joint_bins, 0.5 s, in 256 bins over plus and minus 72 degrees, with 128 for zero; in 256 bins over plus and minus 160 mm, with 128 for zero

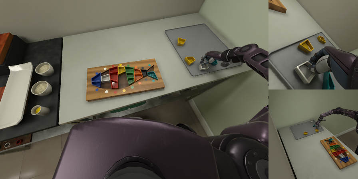R joints 82 63 -103 60 131 -41 -55, 561 -408 30, 4 3 -100, 86 51 5, 1, tips 12 31 105, 20 45 106, 5 45 106, -9 34 55, -18 33 50. Torso joints 665. Base. Camera 111 3 503, 41 5 -91, 11 -99 0

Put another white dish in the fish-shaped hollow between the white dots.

142 131 120 133 125 123 135 0 128 136 125 128 123 126 128 124 126 128 128 125 128 129 125 128 128 128 128
